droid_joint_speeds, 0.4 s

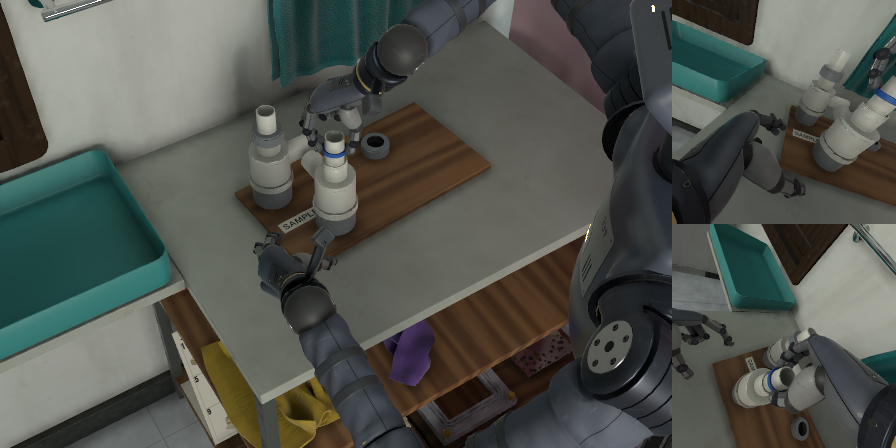R joints 111 58 -114 120 -118 65 -108, 529 -230 201, 0 0 -100, 100 -3 0, 36, tips 15 17 125, 23 68 125, 6 69 125, -10 40 62, -21 39 56. L joints 34 15 -49 88 52 -39 48, 548 -107 67, -16 -80 -57, -98 20 0, 86, tips 15 4 124, 24 -97 125, 6 -97 125, -10 -40 66, -22 -39 60. Torso joints 667. Base. Camera 245 790 1165, 18 -65 -74, -97 -25 -1

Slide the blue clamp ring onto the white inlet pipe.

[-0.09, 0.00, -0.03, 0.00, -0.12, -0.05, 0.06, 0.66, 0.000, -0.008, 0.001, 0.000, 0.000, 0.000, 0.000, 0.000, 0.000, 0.000, 0.000, 0.000, 0.000, 0.000, 0.000, 0.00, 0.00, 0.00, 0.00, 0.00, 0.00, 0.00, 0.10, 0.000, 0.000, 0.000, 0.000, 0.000, 0.000, 0.000, 0.000, 0.000, 0.000, 0.000, 0.000, 0.000, 0.000, 0.000, 0.000, 0.000, 0.000, 0.000]
